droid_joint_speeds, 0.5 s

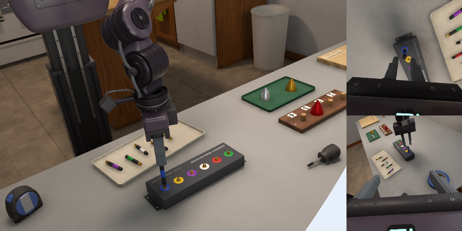R joints 65 83 -70 98 -50 45 -130, 495 -283 1075, 21 83 -52, 95 -31 -10, 110. L joints 96 -2 -129 51 -60 27 -139, 609 37 923, 2 -1 -100, -95 31 -2, 26. Torso joints 788. Camera 1208 -175 1383, -80 34 -50, 44 89 -11

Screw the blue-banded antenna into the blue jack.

[-0.01, 0.00, -0.01, -0.01, 0.01, 0.00, -0.01, 0.00, 0.19, 0.58, 0.30, 0.98, 0.23, -0.86, 0.28, 0.30, 0.006]
